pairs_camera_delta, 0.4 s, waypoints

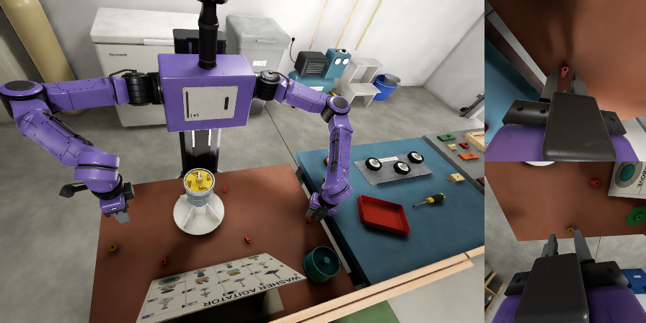R -343 147 637, -14 64 76, 39 74 -55, 34. L 286 224 894, -15 64 75, -92 -37 14, 29. Base. Camera 829, 15 -64 -75

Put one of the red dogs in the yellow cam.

R: position x=-42 y=+27 z=-1 rotation rx=-1.2 ry=+4.4 rz=+6.0 | L: position x=+0 y=+1 z=+2 rotation rx=-0.3 ry=+0.6 rz=+0.7 | base forward=+0 left=+0 turn_left=+0.1
